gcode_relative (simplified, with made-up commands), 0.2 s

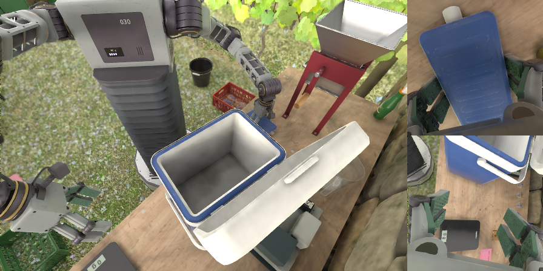R 723 37 363, -6 45 -89, 81 54 21, 90. L 210 587 18, 1 0 -100, 55 -84 0, 95. Camera 851 296 840, -57 0 -82, 4 100 -3

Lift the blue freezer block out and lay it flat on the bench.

T2 G91 G1 X-0.7 Y0.1 Z-0.2 A0.4 B0.0 C0.0 S103.6
